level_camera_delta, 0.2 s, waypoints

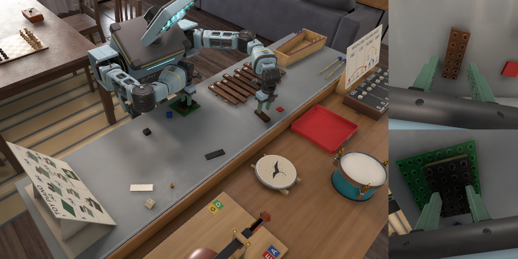R -43 991 1204, 1 100 0, 69 -1 -72, 40. L 367 982 1128, 0 100 0, 86 0 51, 46. Base. Camera 1039, 0 71 70, 100 0 0

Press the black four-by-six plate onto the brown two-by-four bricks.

R500505499500500500500 L501501499500500500500
